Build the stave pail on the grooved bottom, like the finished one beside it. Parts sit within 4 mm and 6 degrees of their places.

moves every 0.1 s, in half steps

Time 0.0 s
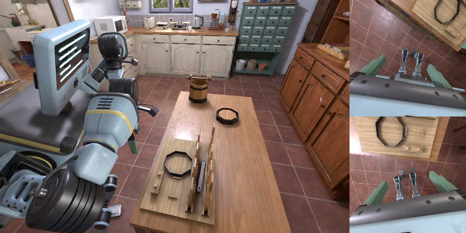C537 R459612361500600500512500401110e449576286 L434594417500600500512500401110e415567487

hold
R500496500e507508502 L500496500e506502499
R498484500e518518508 L498484500e516504496
R500468500e522516513 L498468500e521496493
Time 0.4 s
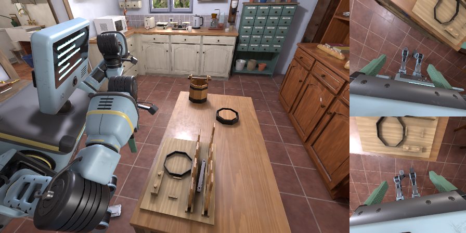C537 R459609361500600500512500401110e450578287 L433592417500600500511500401110e417567487

R500456500500500498500e520508515 L500456498500500498500e518486491
R498448500e515498519 L500448498e516476488
R498452500e510488514 L498452500e510472491
R500456500e505480511 L500456500e507470494
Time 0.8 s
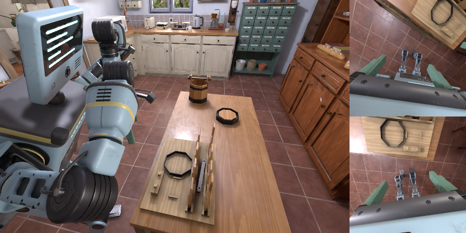C537 R459598361501600500512500401110e454577290 L433581417501600499511499401110e420562485

R500456500e502478510 L500458500e504468493
R500460500e500474506 L500460500e502468493
R500460498e497468503 L500460500e501468496
R500458500e494462501 L500458500e499464496
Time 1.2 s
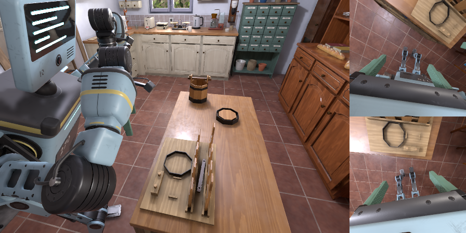C537 R459589360501600500512500401110e454571292 L433571417500600499511499401110e421555484

R500460500e492458500 L500458500e495460497
R502468500e491462498 L502466500e494462500
R502482501e491472496 L502482501e494472501
R502498501500500502500 L504496501500500502500e497488503
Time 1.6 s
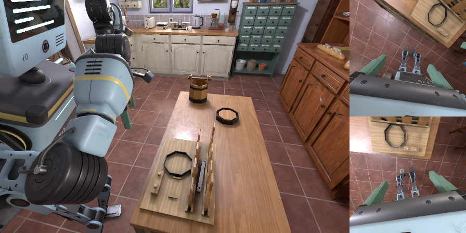C537 R459583361501600500512500401110e452563292 L433565417500600499511499401110e419547484

Le501498498
L500500500
hold
L498498500
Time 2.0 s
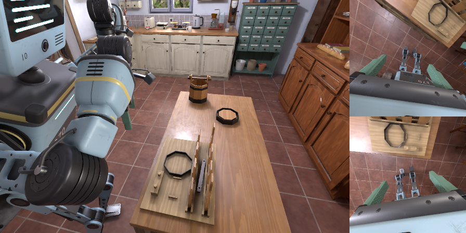C537 R459583361500600500512500401110e452563292 L434565417500600500511500401110e419547484

hold
B500501496
B500504489
B500507481
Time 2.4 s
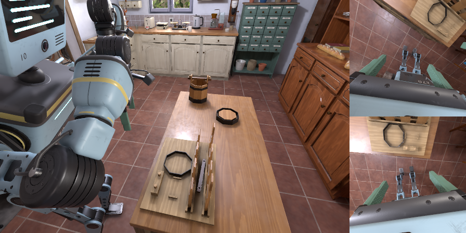C537 R459583359500600500510500400110e450563291 L434565416500600500509500400110e421547483

B501510474
B501513467
B501516459
B501518453
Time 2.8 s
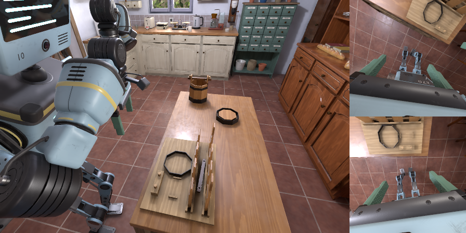C537 R456583354500600500499500400110e441563287 L438565413500600500498500400110e431547482

B502520447
B502522441
R502500500 B502524436
B503526432
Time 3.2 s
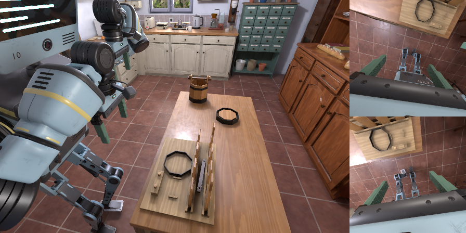C537 R450583345500600500480500402110e424563282 L444565406499600500480500402110e449547476

B503528428
B503529424
B503530421
B504530420
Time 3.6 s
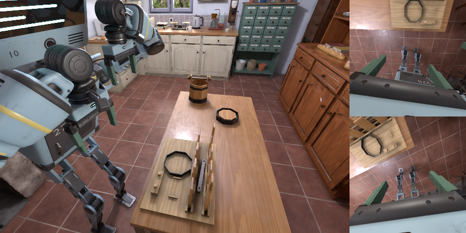C537 R441583336500600500458500409110e401563281 L449565397499600500457500410110e470547464

B504530419
B503531418
B503531418
B503530419
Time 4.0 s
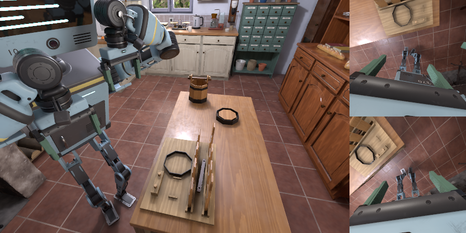C537 R430583330500600500439500421110e376563286 L452565387499600500438500421110e489547445

B504529422
B503529424
B503528427
B503526431
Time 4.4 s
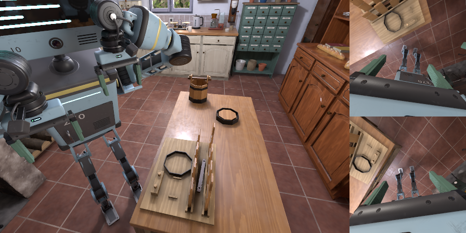C537 R417583325500600500420500440110e355563295 L452565376499600500420500440110e502547424

B502524435
B502522440
B502521446
B501518453
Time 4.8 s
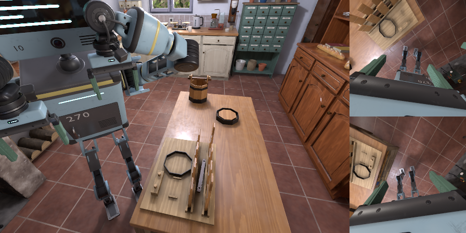C537 R407583324500600500412500453110e340563307 L451565368499600500411500454110e508547405

B501516459
B501513465
B501510472
B500507480
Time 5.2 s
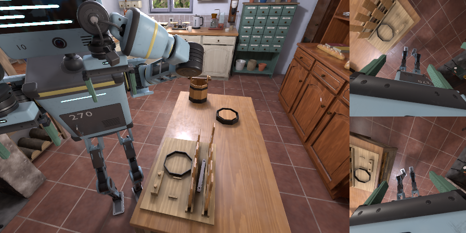C537 R401583325500600500407500464110e333563314 L449565363499600500406500465110e510547394

B500505488
hold
hold
hold
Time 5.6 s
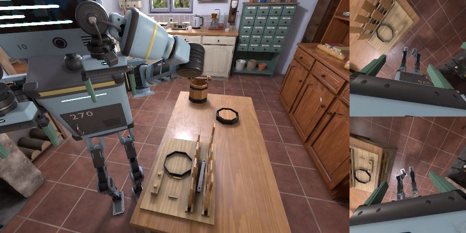C537 R400583325500600500406500465110e331563316 L449565363499600500406500466110e511547392

hold
hold
hold
hold
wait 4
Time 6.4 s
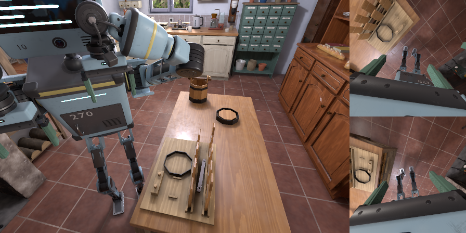C537 R400583325500600500406500465110e331563316 L449565363499600500406500466110e511547392

L516516498500502500460e516506515
L536536495500504500460e531508533
L560560493500508500460e548510558
L579578493500516500460e556514577
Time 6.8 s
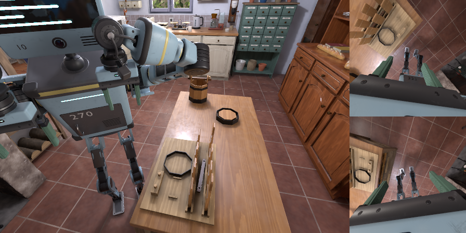C537 R400583325500600500406500465110e331563316 L459575361500600500404500470069e517549399

L591590492500522500464e557534572
L593594491500526500500e553558557
L593594491500528500500e546566550
L593594491500528500500
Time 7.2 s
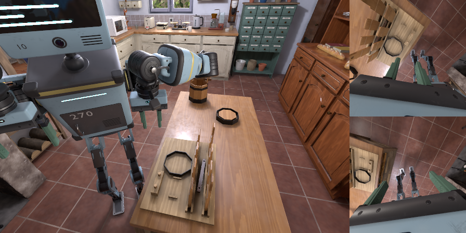C537 R400583325500600500406500465110e331563316 L479596359499600500401499490040e529560413

L595594491500526498500
L593592491500526498500
L593594491500528500500
L592592489500528500500
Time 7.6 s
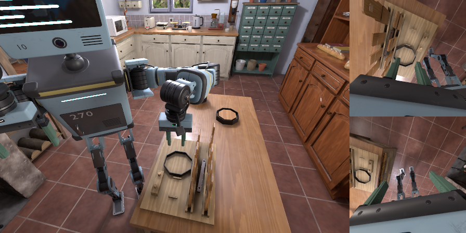C537 R400583325500600500406500465110e331563316 L497614357499600500400499508040e535574424

L588588490500522498500
L577578493500516498500
L555554497
L534532498500504500500
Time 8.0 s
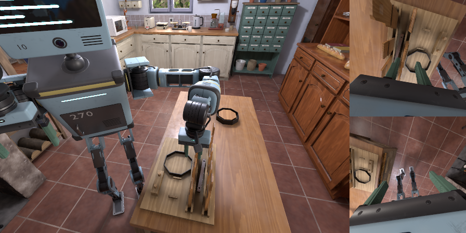C537 R400583325500600500406500465110e331563316 L515632356500600501402499521040e537581430

L516514496
hold
L500500500
hold
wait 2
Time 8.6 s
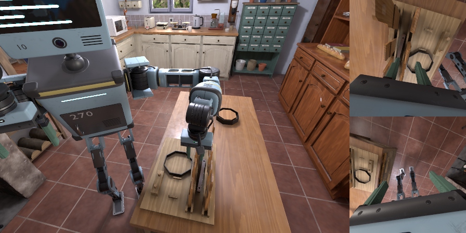C537 R400583325500600500406500465110e331563316 L516633355500600500402499521040e537581430

L500522498
L501544498
L504550499
L504540499498500499460
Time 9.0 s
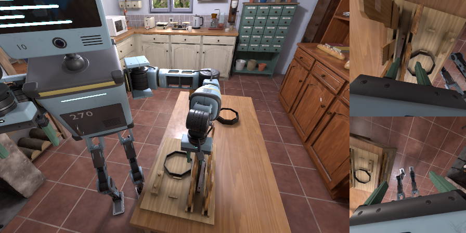C537 R400583325500600500406500465110e331563316 L516641355500600501402499521040e537584430

L502522500
hold
L500500500
hold
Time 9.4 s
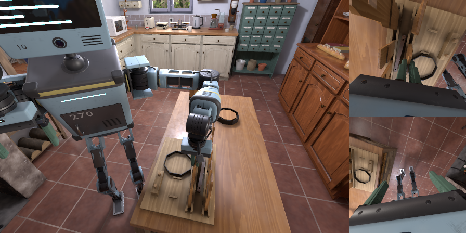C537 R400583325500600500406500465110e331563316 L517643355500600500402500521008e537585430

hold
L500496500
L500476500
L500450500500498500500
L504418501500494500500e500474498
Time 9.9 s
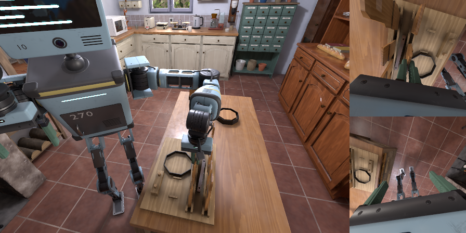C537 R400583325500600500406500465110e331563316 L517638355500600500402500521007e537583430

L510392506500490500500e499462504
L523382517500478500500
L538386528500462500500
L553408540502448501500
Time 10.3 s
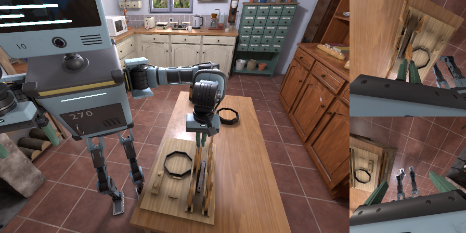C537 R400583325500600500406500465110e331563316 L522614359500600499400500503007e537576433

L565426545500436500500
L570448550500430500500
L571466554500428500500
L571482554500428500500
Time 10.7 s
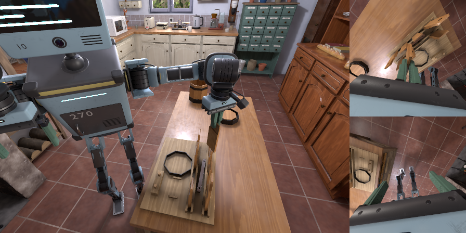C537 R400583325500600500406500465110e331563316 L537601370499600500412499453007e537575442

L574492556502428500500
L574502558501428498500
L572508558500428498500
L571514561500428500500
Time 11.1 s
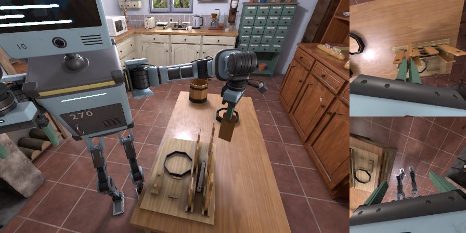C537 R400583325500600500406500465110e331563316 L553601382500600500450500413004e536578451

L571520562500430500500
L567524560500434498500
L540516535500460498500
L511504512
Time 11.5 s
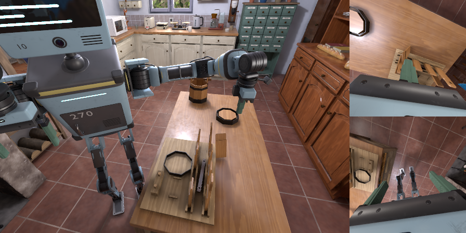C537 R400583325500600500406500465110e331563316 L566605394500600499493499400000e535580459

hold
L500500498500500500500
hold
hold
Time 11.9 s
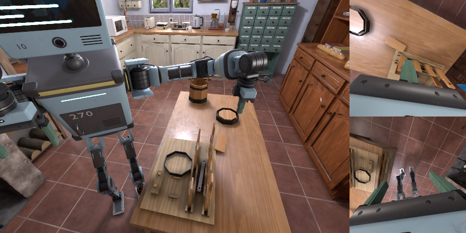C537 R400583325500600500406500465110e331563316 L566605394500600499493499400000e535580459

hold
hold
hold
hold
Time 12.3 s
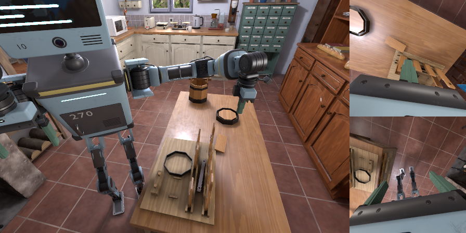C537 R400583325500600500406500465110e331563316 L566605394500600499493499400000e535580459

hold
L501516506500510498540
L503532512497522495540
L507546519493536489540
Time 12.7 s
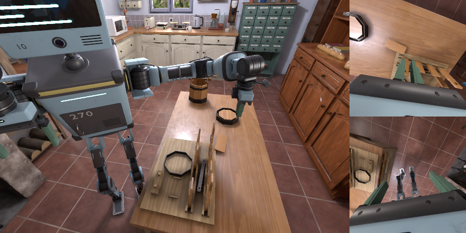C537 R400583325500600500406500465110e331563316 L567608395502600498485499401014e535581462

L507556521490552486540
L506564523488562484540
L504566524484566485537
L502566526483566488500
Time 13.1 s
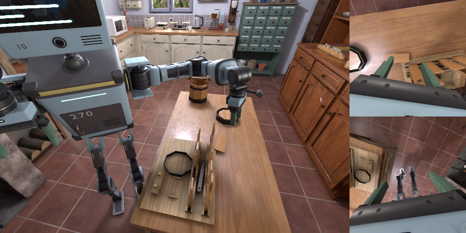C537 R400583325500600500406500465110e331563316 L568622400510599486444494418072e530584476

L501568529481566488500e465518567
L498570532479566491500e464522561
L494572533478566495500e466518552
L492572533479566497500e472516538
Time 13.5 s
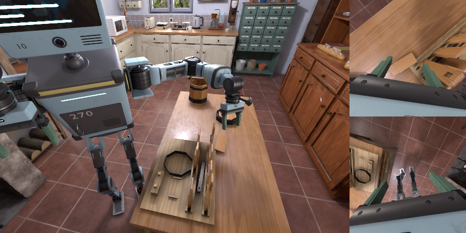C537 R400583325500600500406500465110e331563316 L567640407503594465408488462080e522588489

L489572532479564499500e480520526
L489572530478566503500e491524513
L489568530479566505500
L488564528481560505500
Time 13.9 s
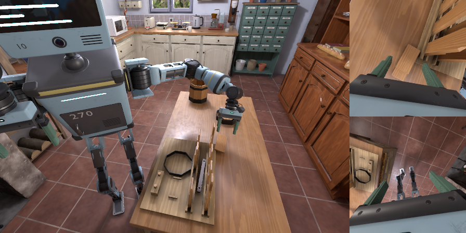C537 R400583325500600500406500465110e331563316 L565655414480587454402484512080e520592492

L487558524483554506500
L492542517489538505500
L497526511495522503500
L498512507498510500500
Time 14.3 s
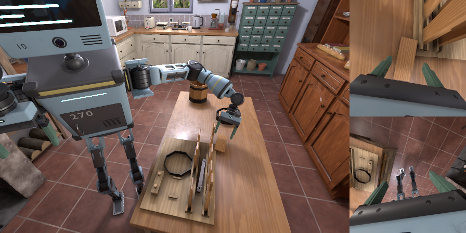C537 R400583325500600500406500465110e331563316 L564663418466582454409482536080e523594487

L499506502
hold
L500500500
hold
hold
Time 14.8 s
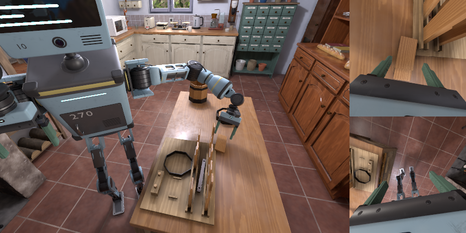C537 R400583325500600500406500465110e331563316 L564664418466582454409483537080e523594486

L502514501500498500494
L504528499500496498500
L498530492
L493528487
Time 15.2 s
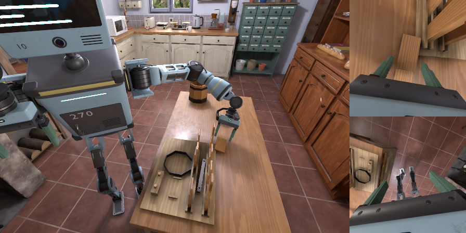C537 R400583325500600500406500465110e331563316 L564669417468583454408484535074e524594485

L491524488
L493518489500500500460
L496510493500500500460
L500504498500498500460
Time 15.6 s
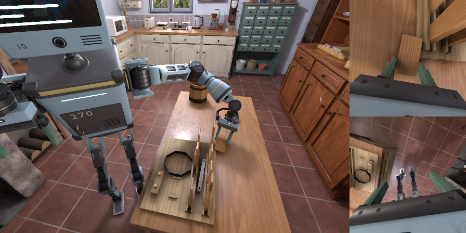C537 R400583325500600500406500465110e331563316 L562672415468583454408484535055e525594483

L500500500500498500490
L500498500500500500490
L500480500500500500490
L500458502502500500500
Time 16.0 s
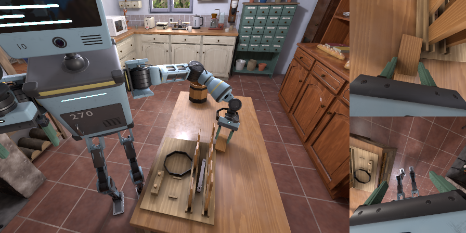C537 R400583325500600500406500465110e331563316 L563669415468583454407484534055e524594484

L501448506505504497500e490496517
L503448512515508494500e494496510
L509450527532516486500
L515452544548526478500
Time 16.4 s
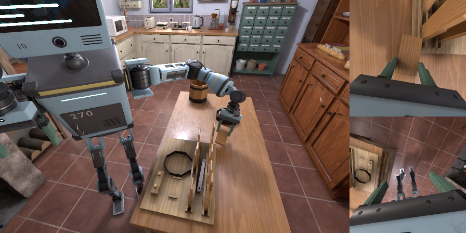C537 R400583325500600500406500465110e331563316 L564658419472592472410485540055e523592487

L517454558557530471500
L516456564558532467500
L515462575556532461500e494488510
L515468583555532457500e485494522
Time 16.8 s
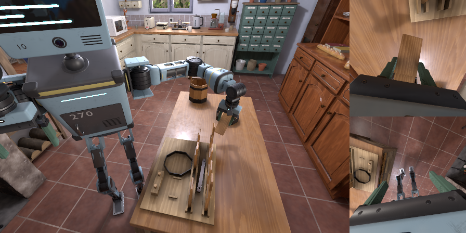C537 R400583325500600500406500465110e331563316 L567649434498598517417489555055e523587487

L512474588551532456500
L510480588548532455500
L511488586546532451500
L511492578543532448500e465480540
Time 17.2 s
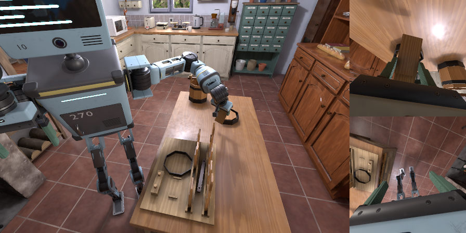C537 R400583325500600500406500465110e331563316 L570646453539580546429494571055e517583495

L510494564536530448500
L508496549529526451500
L507500537519518468500
L504502526510510483500
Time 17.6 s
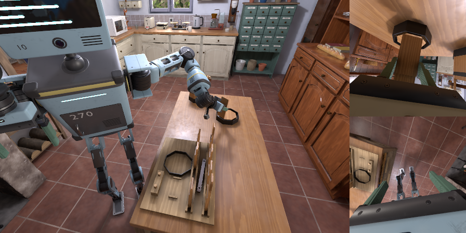C537 R400583325500600500406500465110e331563316 L571645463566556549441499581055e512578501

L501502514504504491500
hold
L500500502
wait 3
L500500500
hold
hold
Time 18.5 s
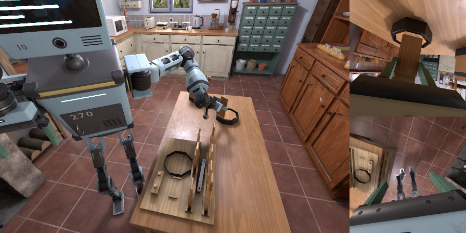C537 R400583325500600500406500465110e331563316 L571646465569553549442500582055e511578501

L500504502
L503510503
L503512503502500500500e502506501
L501512504
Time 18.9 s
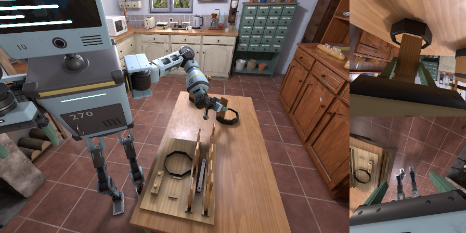C537 R400583325500600500406500465110e331563316 L572647466569552549442500582055e511578501

L500512500
L500512498
L498508499
L498508499
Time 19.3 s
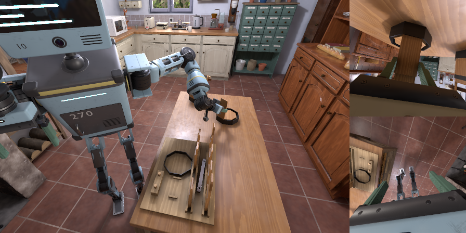C537 R400583325500600500406500465110e331563316 L572650466569552550442500581055e513579500

L498514500
L500522500
L500526500
L500524500
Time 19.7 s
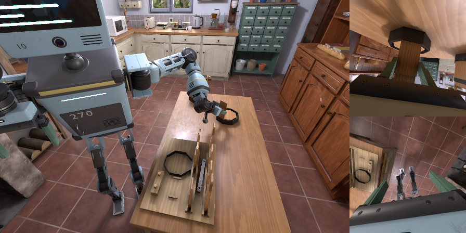C537 R400583325500600500406500465110e331563316 L572654466569552550442500581055e515580498

L500514500
hold
hold
L500500500500500500517
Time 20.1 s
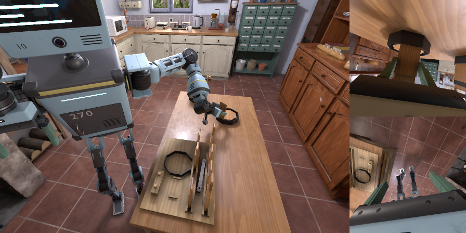C537 R400583325500600500406500465110e331563316 L572656466570552550442500582055e515580497

hold
hold
hold
L492494494
